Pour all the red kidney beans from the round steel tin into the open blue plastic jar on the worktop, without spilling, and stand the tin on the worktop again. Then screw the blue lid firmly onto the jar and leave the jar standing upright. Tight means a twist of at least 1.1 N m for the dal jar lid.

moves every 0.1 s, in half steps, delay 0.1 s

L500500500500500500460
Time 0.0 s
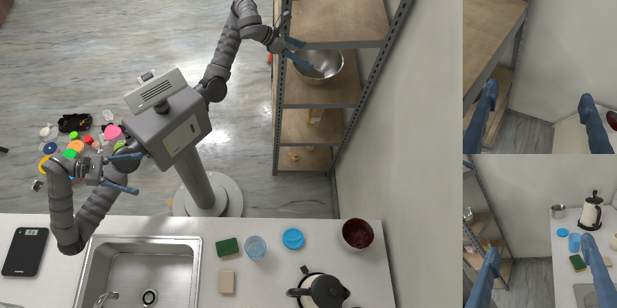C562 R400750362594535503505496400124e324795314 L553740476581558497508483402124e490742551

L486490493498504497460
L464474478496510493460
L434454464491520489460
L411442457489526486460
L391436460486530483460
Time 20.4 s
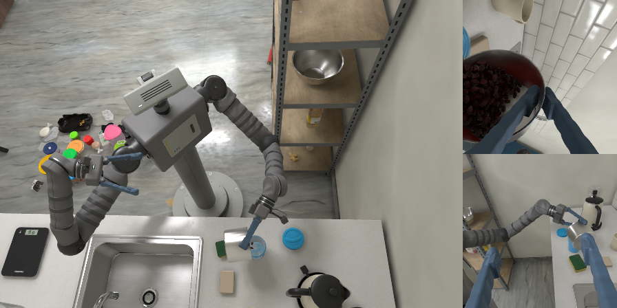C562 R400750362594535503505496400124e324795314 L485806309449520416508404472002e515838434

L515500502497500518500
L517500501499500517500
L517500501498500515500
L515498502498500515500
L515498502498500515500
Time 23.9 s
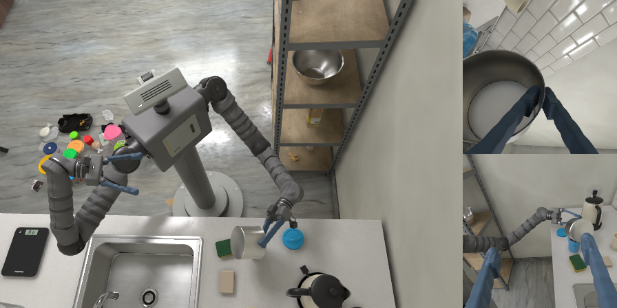C562 R400750362594535503505496400124e324795314 L500807311447488416554419477002e505849436

hold
hold
hold
hold
hold
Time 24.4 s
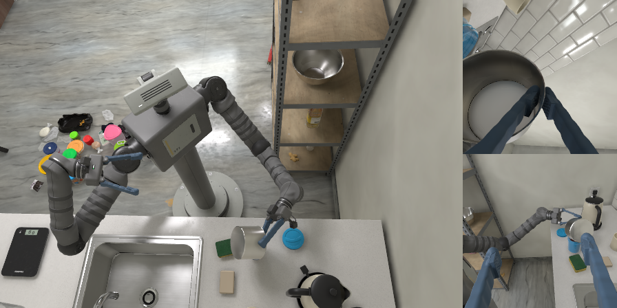C562 R400750362594535503505496400124e324795314 L500807311447488416554419477002e505849436

L515476502
L537454505501500497500
L569450511501500483500
L592466514502502463500
L604486514503502448500
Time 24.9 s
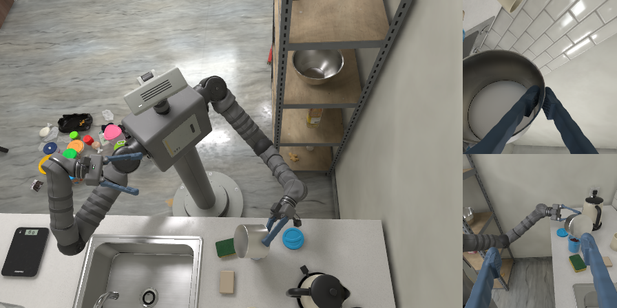C562 R400750362594535503505496400124e324795314 L505802312446490416552417477002e510844435

L605500516503502441500
L597508514503502438500
L592512514502502437500
L587512513504502436500
L584514513504502436500
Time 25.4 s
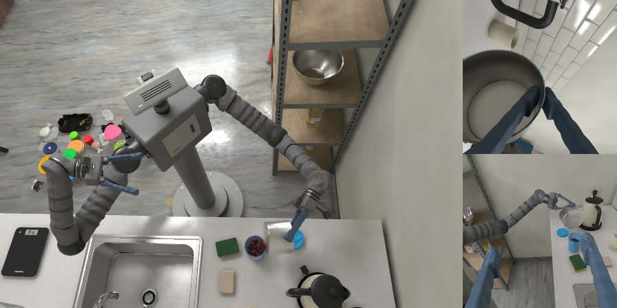C562 R400750362594535503505496400124e324795314 L528802315446517418508403475002e528820437

L580514513505502437500e526428500
L579518511503502438500
L576522511503502438500
L575524509502502437500
L573528510504502436500
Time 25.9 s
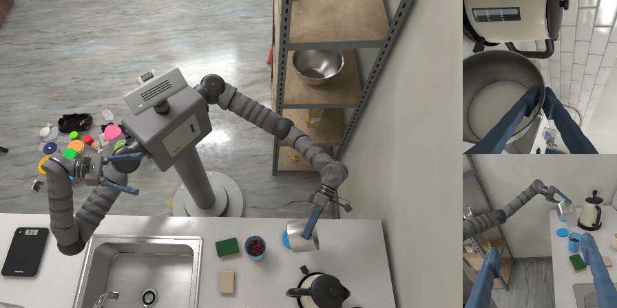C562 R400750362594535503505496400124e324795314 L545806317458541419463411473002e532807438

L570532510504502436500
L570536510504502436500
L569542511503504438500
L569546511503504438500
L569550511503502438500
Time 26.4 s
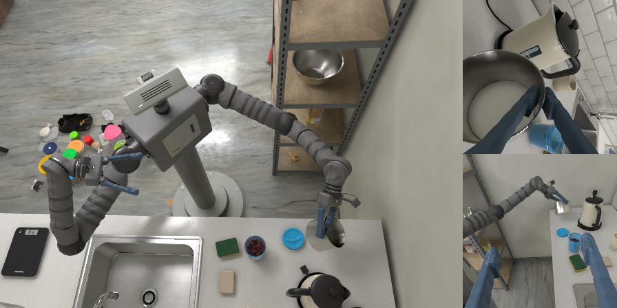C562 R400750362594535503505496400124e324795314 L559812319478557421429435473002e535803440

L570554510502502437500
L570560510502502437500
L576568511504502436500
L579572511503502438500
L571580511504502450500
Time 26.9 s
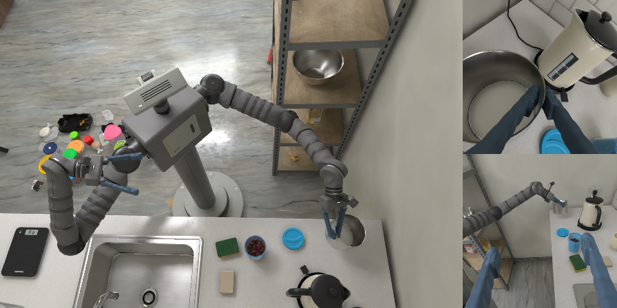C562 R400750362594535503505496400124e324795314 L576826321508563422406479474002e536807446

L560582509502502463500
L540582507500500478500
L521574503
L507560500
L502546499499500498534
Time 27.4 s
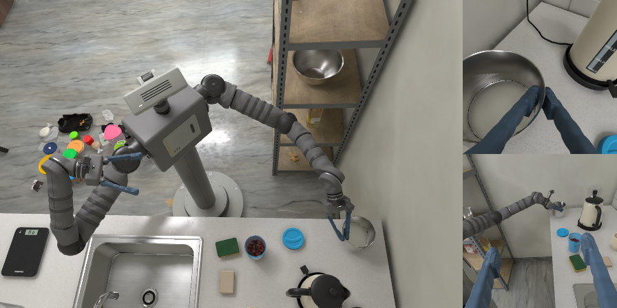C562 R400750362594535503505496400124e324795314 L585843323520560423403499475002e534815447

L500526500
hold
L500502500
hold
hold
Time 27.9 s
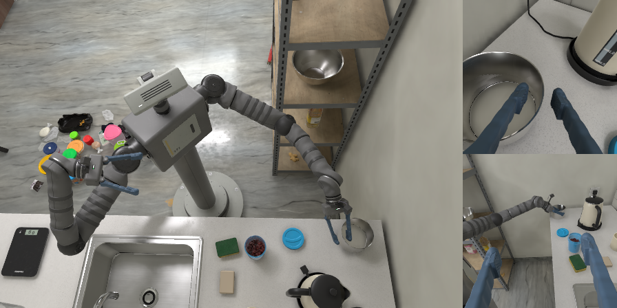C562 R400750362594535503505496400124e324795314 L586847323520560422403500475040e534817447

hold
hold
L496474512
L490444525503498501540
L475418535506490501540e523476540
L453416535509480504540
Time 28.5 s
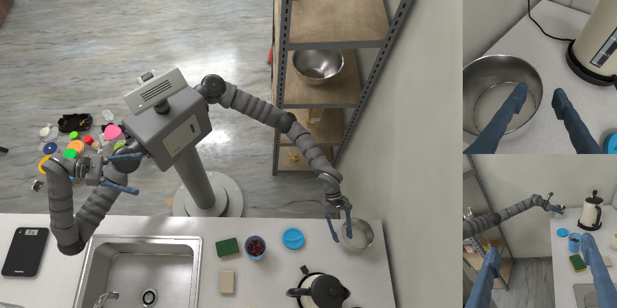C562 R400750362594535503505496400124e324795314 L585842325521560423403500474040e535816449

L435438525519460507540
L428460513525442513540e507432470
L427482504531430518540e497404433
L432490501530424521540e486380412
L438494504528422525540e470370398
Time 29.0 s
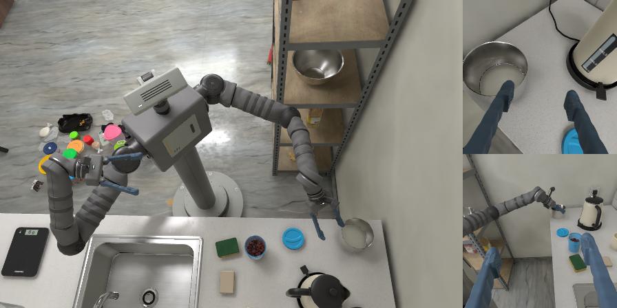C562 R400750362594535503505496400124e324795314 L570832329540575447421499438080e537800445

L441494504526422526540e453374393
L442494506523422528540e437384391
L441492504519422530540e424408392
L441492504514422534540
L437492502511422536537
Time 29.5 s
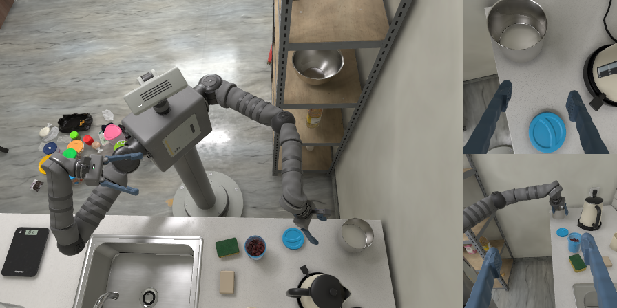C562 R400750362594535503505496400124e324795314 L557831330542589485468499405112e525778423

L436494500507424536500
L432496498502424537500
L432502498498424537500
L431510497494424535500
L438530497491426534500
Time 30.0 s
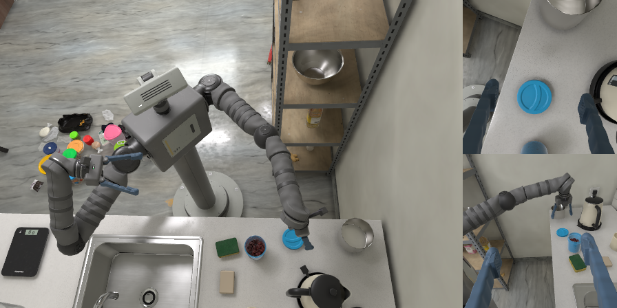C562 R400750362594535503505496400124e324795314 L543830330518598504525499403124e508775407

L450548496489432531500
L467564497489444524500
L485572498489460516500
L493570500494476509500
L498560501
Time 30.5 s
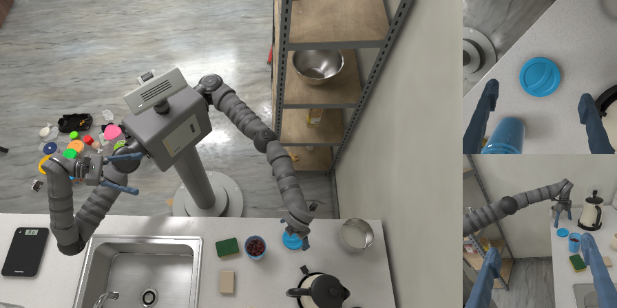C562 R400750362594535503505496400124e324795314 L536843329501600500560500420124e511784409

L500538500
hold
hold
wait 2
R503498498
R512496492502500499500 L500500500
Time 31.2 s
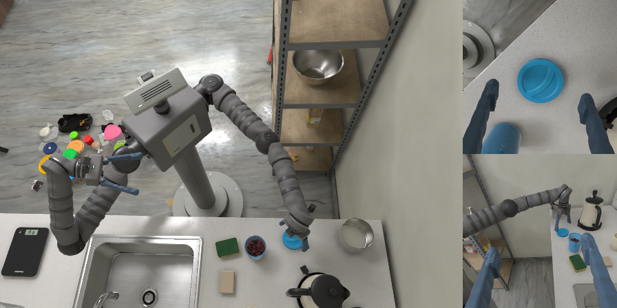C562 R400750362594535503505496400124e324795314 L536848329500600500561500421124e512787409

R523490483503502498500
R537486472507502496500
R552482462508504495500
R568482450510504494500e513506494
R582484438510506494500e515506493
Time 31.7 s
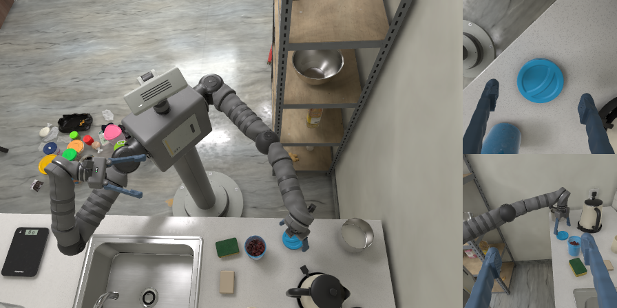C562 R407747357594533503504500400124e324796314 L536848329500600500561500421124e512787409

R596492427512508492500
R608502417512510492500
R617514408512512492500e517514494
R624532401510512494500e516514495
R629550398508514495500e516518495
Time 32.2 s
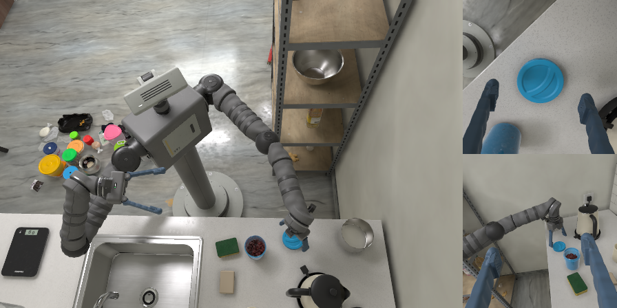C562 R426747342596529501499507400124e328797313 L536848329500600500561500421124e512787409

R631574400505514497500e516520495
R629594405503512498500e515522498
R622614412500510500500e513524499
R614634422498510501500e512524500
R604648436495508503500e510524501
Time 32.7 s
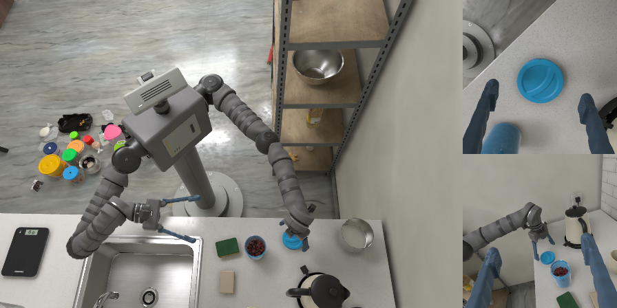C562 R456765320596528494491512401124e332802312 L536848329500600500561500421124e512787409

R591660453493504504500e508524502
R578664469492500505500e507524503
R563666483492498505500e505524504
R548660498492494505500e504522502
R535654511493492507500e502520503
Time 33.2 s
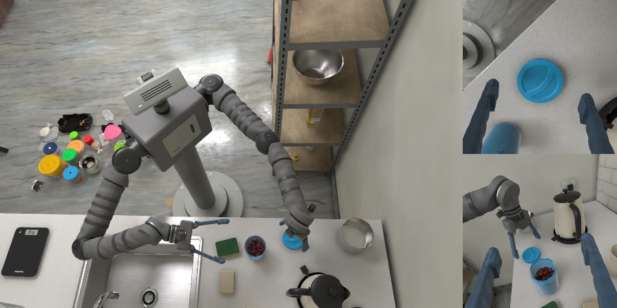C562 R474799312595531491489506401124e333807312 L536848329500600500561500421124e512787409

R524640518493492507500e502518503
R515622524494492506500e502514503
R508602523494492506500e502512503
R504582521496492505500e501510502
R500560519498494504500e501506502
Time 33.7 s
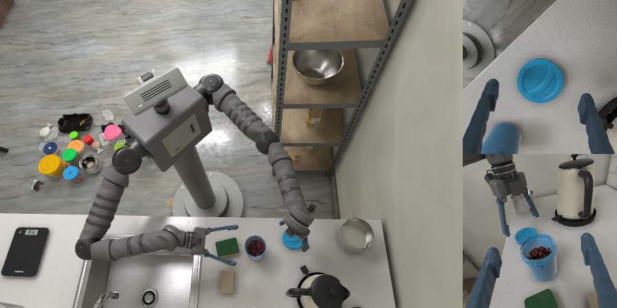C562 R478824315594534495494501400124e334810312 L536848329500600500561500421124e512787409

R500538514
hold
R499506503500498500500
R500500500
hold
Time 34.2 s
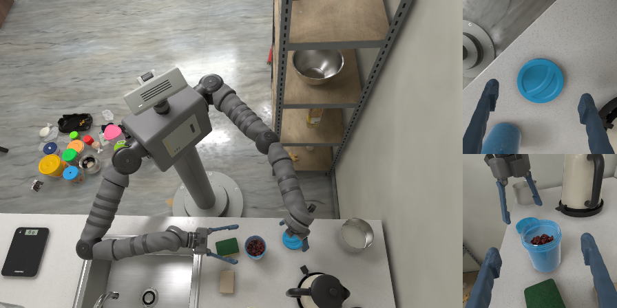C562 R478832318593536498498500400124e334811313 L536848329500600500561500421124e512787409

hold
R503502501 L500502500
R516516499 L500518500
R531534499 L500534500
R549554499 L502550499
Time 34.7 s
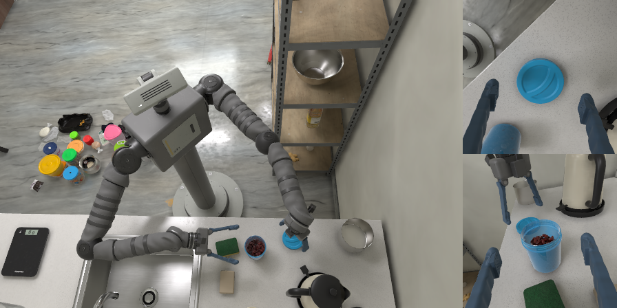C562 R479834317593536498498500400124e334811313 L536849329500600500561500421124e512787409

R558564498 L502554499
R563568498 L500552500
R564566497 L500546500
R560556497 L500536500
R554546499 L502526499
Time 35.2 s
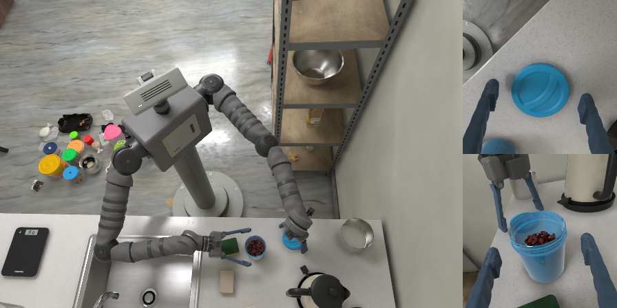C562 R493848317593536498498500400124e349824313 L536860329500600500561500421124e511794409

R545536500e547524503 L500516500
R536526501
R523516499
hold
hold
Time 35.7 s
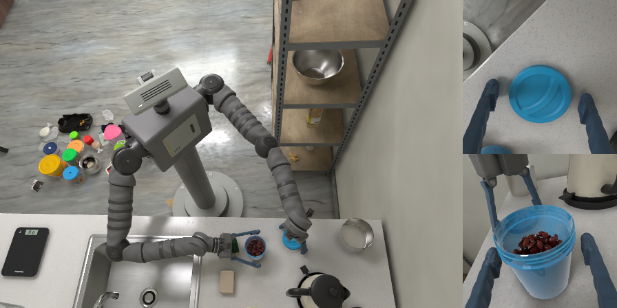C562 R500853317593536498498500400124e356828314 L536862329500600500561500421124e511795409

R500500500500500500460 L500500500500500500460
R500500500500500500460 L500500500500500500460
R500500500500500500460 L500500500500500500460
hold
R500500500500500500460 L500500500500500500460
R500500500500500500460 L500500500500500500460
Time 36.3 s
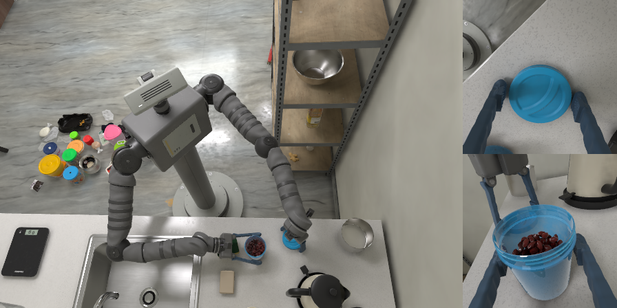C562 R500853317593536498498500400084e356828314 L536862329500600500561500421092e511795409

R500500500500500500460 L500500500500500500490
R500500500500500500490 L500500500500500500490
R500500500500500500490 L500500500500500500490
R500500500500500500490
hold
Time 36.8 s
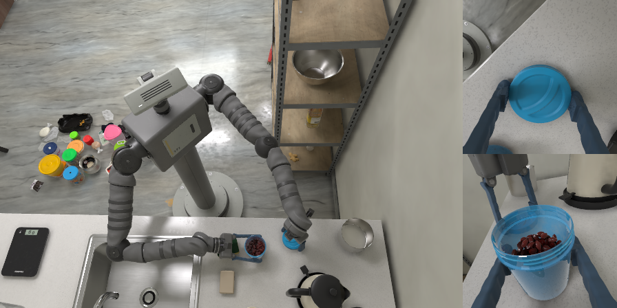C562 R500853317593536498498500400082e356828314 L536862329500600500561500421091e511795409

hold
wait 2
L494472499
L488442496
L481408493
L474390493501498502500
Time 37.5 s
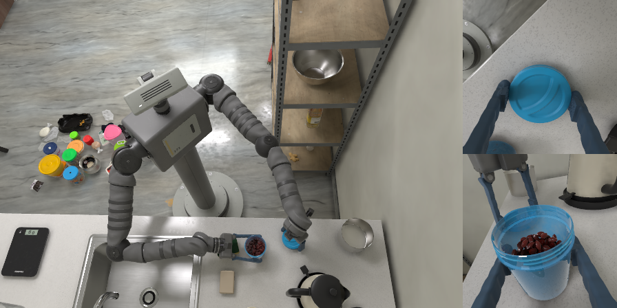C562 R500853317593536498498500400082e356828314 L536858329500600500561500421091e512793409

L469380492501488502500
L460380490501474502500
L443404485500454500500
L424432478500438500500
L409466473500428500500e474494481
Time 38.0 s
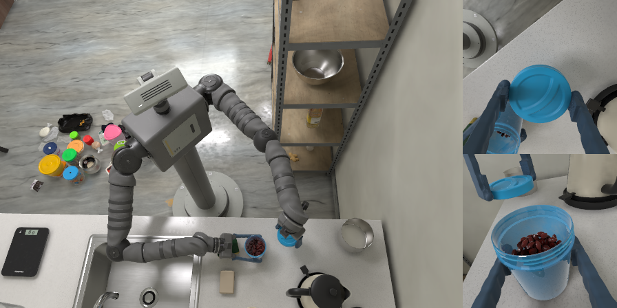C562 R500853317593536498498500400082e356828314 L527833326500600500574500433091e509778407

L406486472500424500500e472508478
L406500472501426502500e470514479
L409504473500428500500e469506477
L414504474501438502500e467502478
L421504477500446500500
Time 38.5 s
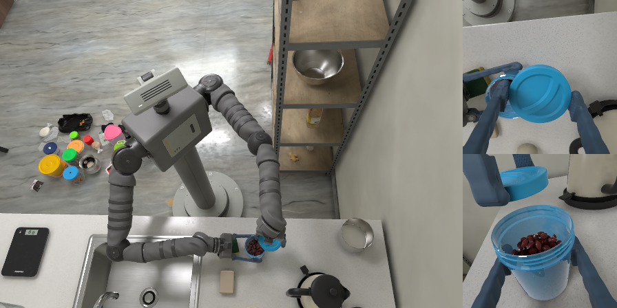C562 R500853317593536498498500400082e356828314 L507831320500600500598500481091e502779402

L436508482498460501500
L451514486498472501500
L473512491498484501500
hold
hold
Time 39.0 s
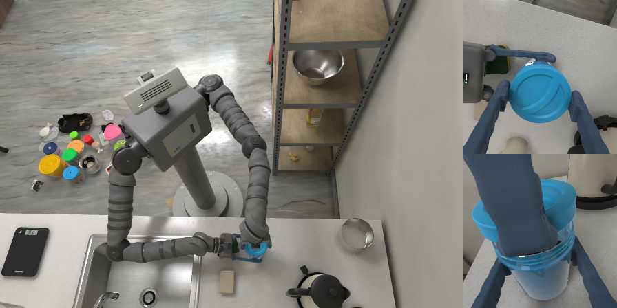C562 R500853317593535498498500400082e356828314 L496833317500600500600500506091e498781400

hold
L498508501
L498514501
L498520501
L500522500
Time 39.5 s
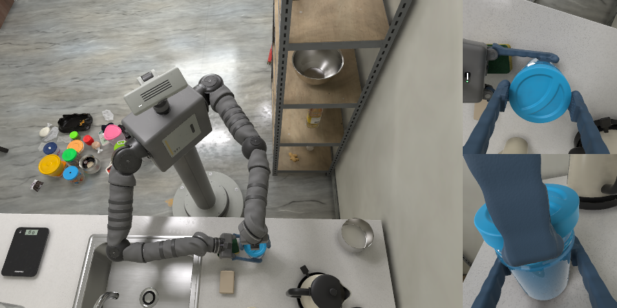C562 R500853317593536498498500400082e356828314 L495834317500600499600500506091e498782400

L500522500
L500520500
L500516500
L500514500
L500510500502500499500
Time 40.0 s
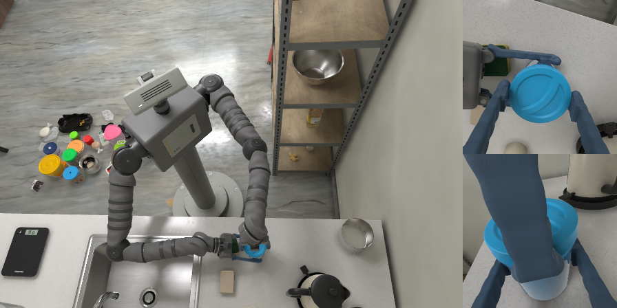C562 R500853317593536498498500400082e356828314 L495838317500600499600500506091e499785400

L500508500500504500500
L500508500500524500500
L500508500500552500500
L500508500500586500500
L500508500500610500500
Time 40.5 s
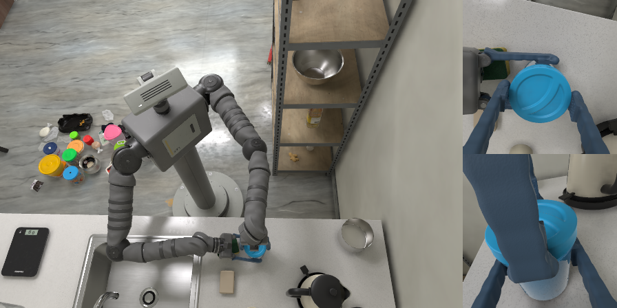C562 R500853317593535498498500400082e356828314 L495838317500600500600500494091e499784400

L500508500500624500500
L500506500500630500500
L500506500500632500500
L500506500500632500500
L502506499500632500500
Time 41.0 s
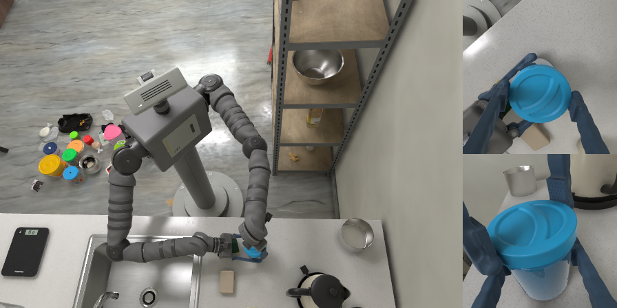C562 R500853317593535498498500400082e356828314 L495838317500600500553500415091e499781400

L502506499500630500500
L502506499500632500500
L502506499499632498500e500498500
L501506497499632498500
L501506497499632498500
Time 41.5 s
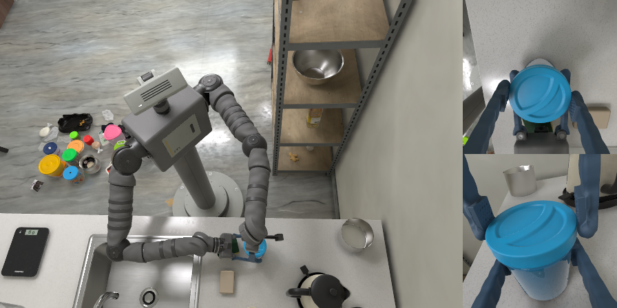C562 R500853317593536498498500400082e356828314 L495839317500600500470500405091e499779400

L501504497500632500500
L501504497500632500500
L501504497500630500500
L499504498499632498500
L499504498498632501500
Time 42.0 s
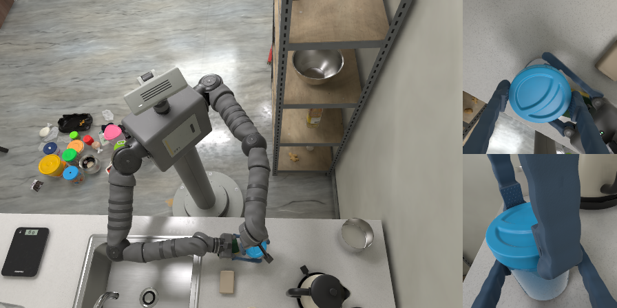C562 R500853317593535498498500400082e356828314 L495839317500600501405500469091e498777400

L499504498498632501500
L499504498500632500500
L498504497500632500500
L498502497500632500500
L499502498500630500500
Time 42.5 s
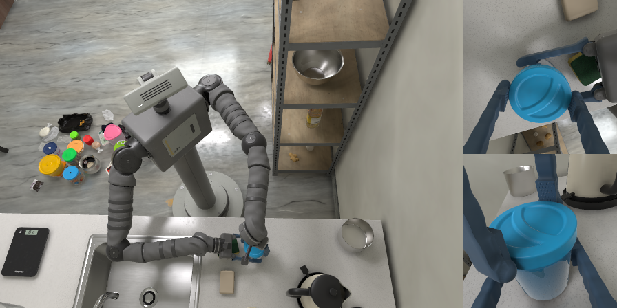C562 R500853317594535498498500400082e356828314 L495839317500600500420500560091e498775401

L497502499500618500500e503502501
L497502499500604500500
L497502499500586500500
L497502499500572500500
L498502501500552500500
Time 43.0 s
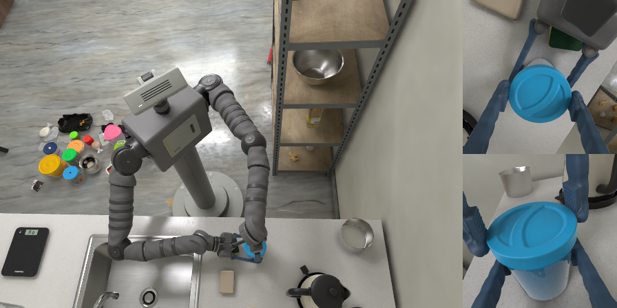C562 R500853316593535493492500400082e356832316 L495839317500600500489500599091e497774400

hold
hold
hold
hold
L500502500497516499533
hold
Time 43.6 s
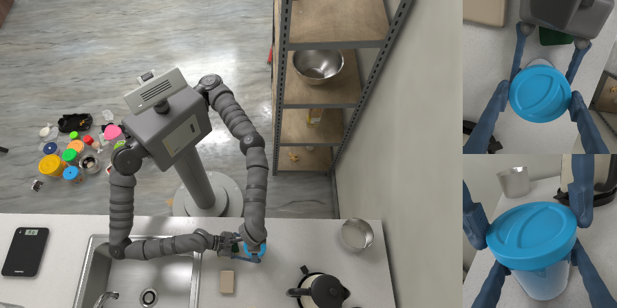C562 R500853316593536492491502400082e356833316 L495839317500600501501499600091e497774400

hold
hold
hold
R499500498501494502500
R499500498
hold
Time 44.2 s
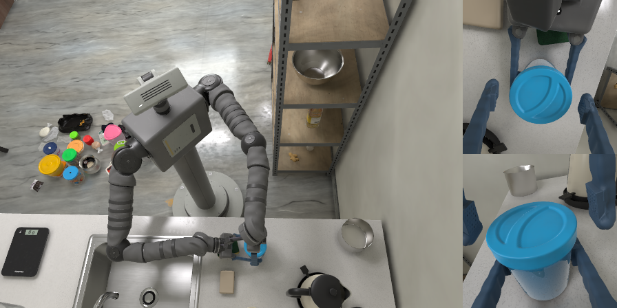C562 R500854317593536498498500400082e356828314 L495839317500600500507500600124e498774400

R500500500500500500540 L498496501
R500500500500500500540 L499472503
R500500500500500500540 L496442509
R500500500500500500540 L493414526
R500500500500500500540 L489402545
